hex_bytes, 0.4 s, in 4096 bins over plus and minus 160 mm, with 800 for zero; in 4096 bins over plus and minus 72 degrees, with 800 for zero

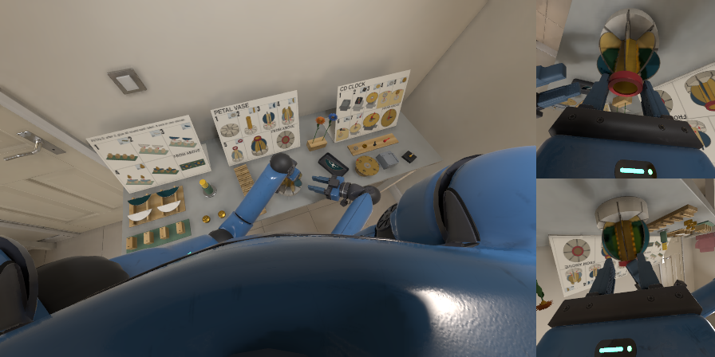R 201 730 326, -81 42 41, -46 0 -89, 40. L 102 719 371, 26 91 32, -77 0 63, 57. Base. Camera 857, 0 90 43, 100 0 0

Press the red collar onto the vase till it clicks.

8008008008008008009228038027FE80280280632E800800800
